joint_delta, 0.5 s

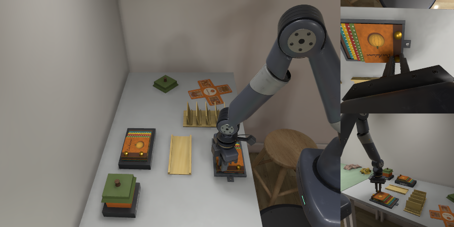R joints 8 44 108 0 28 149, 423 -48 47, 1 0 -100, -40 92 0, 16. Torso joints 521. Base. Camera 475 604 869, 15 -74 -66, -99 -16 -5

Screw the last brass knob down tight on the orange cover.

R500503500497499693484
